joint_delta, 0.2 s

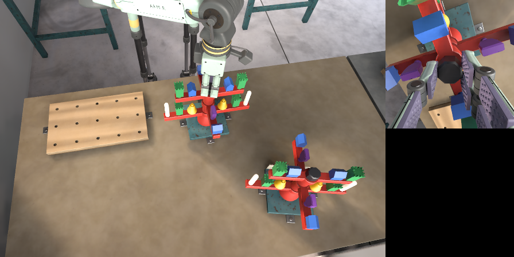R joints 40 120 -77 87 121 -103 161, 709 95 193, 0 0 -100, 96 -28 0, 27. Torso joints 583. Camera 1126 -23 776, -45 8 -89, 13 99 2

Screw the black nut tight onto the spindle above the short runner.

R500502499499502500513473
